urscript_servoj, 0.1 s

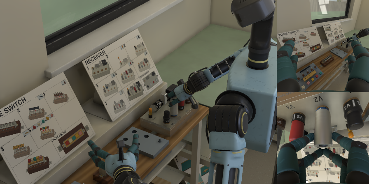R joints 21 73 -56 121 9 -63 2, 468 -358 133, 64 -27 -72, 41 91 1, 29, tips 18 -22 130, 19 24 131, -19 6 126, -19 -5 126. L joints -13 26 59 117 -61 91 -143, 361 375 420, 63 -78 -7, -78 -63 -2, 112, tips 19 66 131, 19 -66 131, -19 -66 131, -19 66 131. Torso joints 809. Base. Camera -176 1293 1241, 38 -77 -52, -90 -43 -2
servoj([0.3599, 1.2786, -0.9845, 2.1164, 0.1643, -1.1068, 0.0306]) # right
rq_move(188) # right
set_thumb([0.018, -0.022, 0.130]) # right
set_index([0.019, 0.024, 0.131]) # right
set_middle([-0.019, 0.006, 0.126]) # right
set_ring([-0.019, -0.005, 0.126]) # right
servoj([-0.2326, 0.4621, 1.0266, 2.0478, -1.0725, 1.5935, -2.4938]) # left
rq_move(0) # left
set_thumb([0.019, 0.066, 0.131]) # left
set_index([0.019, -0.066, 0.131]) # left
set_middle([-0.019, -0.066, 0.131]) # left
set_ring([-0.019, 0.066, 0.131]) # left
set_torso([0.809])
set_base([0.000, 0.000, 0.0000])

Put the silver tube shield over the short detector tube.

servoj([0.3520, 1.2650, -0.9914, 2.0961, 0.1461, -1.0950, 0.0368]) # right
rq_move(221) # right
set_thumb([0.018, -0.003, 0.123]) # right
set_index([0.020, -0.007, 0.116]) # right
set_middle([-0.019, -0.005, 0.120]) # right
set_ring([-0.019, 0.005, 0.120]) # right
set_base([0.000, 0.000, 0.0004])
